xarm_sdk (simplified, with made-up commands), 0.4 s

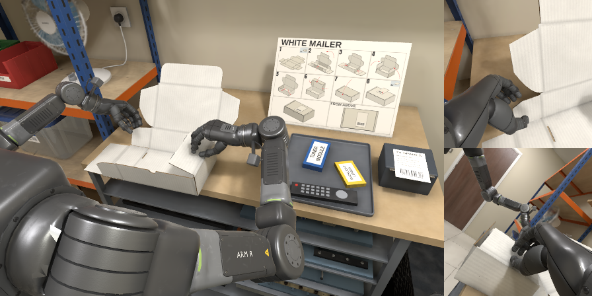R 477 -101 952, -3 66 -75, -5 75 66, 7, tips 16 37 123, 21 59 126, 4 59 125, -12 59 121, -28 61 110. L 582 197 918, -9 -58 -81, -99 -2 12, 39, tips 15 -20 124, 21 -74 125, 4 -74 125, -12 -75 122, -28 -76 110. Base. Camera -97 -415 1470, 72 31 -62, 34 -94 -7
right.set_servo_cartesian([476.5, -101.2, 952.0, 138.9, 0.4, -176.8])
right.set_gripper_position(63)
right.move_thumb(15.6, 36.5, 123.2)
right.move_index(21.2, 58.8, 125.9)
right.move_middle(4.1, 58.6, 125.1)
right.move_ring(-12.4, 59.2, 121.4)
right.move_little(-27.9, 60.7, 109.6)
left.set_servo_cartesian([581.7, 196.8, 918.2, 171.5, -35.1, -83.9])
left.set_gripper_position(348)
left.move_thumb(15.4, -19.9, 124.2)
left.move_index(20.9, -74.4, 124.9)
left.move_middle(4.1, -74.0, 124.9)
left.move_ring(-12.3, -75.0, 121.9)
left.move_little(-27.8, -76.4, 109.5)
base.move(0.0, 0.0, 0.0)

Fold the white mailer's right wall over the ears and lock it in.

right.set_servo_cartesian([476.2, -101.1, 941.6, 139.3, 0.2, -176.7])
right.set_gripper_position(288)
right.move_thumb(12.6, 11.5, 127.2)
right.move_index(21.2, 58.7, 125.9)
right.move_middle(4.1, 59.0, 125.0)
right.move_ring(-12.4, 59.1, 121.4)
right.move_little(-27.8, 60.7, 109.6)
left.set_servo_cartesian([584.0, 186.6, 897.8, 171.6, -35.1, -83.9])
left.set_gripper_position(349)
left.move_thumb(15.5, -19.6, 124.3)
left.move_index(20.9, -74.4, 124.8)
left.move_middle(4.0, -73.8, 124.9)
left.move_ring(-12.3, -74.8, 121.9)
left.move_little(-27.8, -76.6, 109.7)
base.move(-0.1, 0.0, 0.0)
